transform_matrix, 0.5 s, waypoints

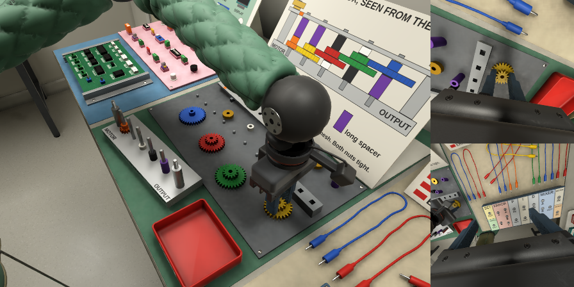R 659 -479 282, 0 0 -100, 0 -100 0, 110. L 664 -208 23, 0 0 -100, -99 -17 0, 26. Camera 421 -437 485, 34 63 -70, 86 -51 -4
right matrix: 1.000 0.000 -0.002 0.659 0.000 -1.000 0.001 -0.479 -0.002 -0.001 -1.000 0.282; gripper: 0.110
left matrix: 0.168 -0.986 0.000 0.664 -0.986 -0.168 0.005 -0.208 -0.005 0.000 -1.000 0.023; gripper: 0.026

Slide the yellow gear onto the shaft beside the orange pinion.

right matrix: 1.000 0.000 -0.001 0.659 0.000 -1.000 0.000 -0.479 -0.001 0.000 -1.000 0.282
left matrix: 0.170 -0.985 0.003 0.647 -0.985 -0.170 0.003 -0.175 -0.003 -0.003 -1.000 0.076; gripper: 0.000
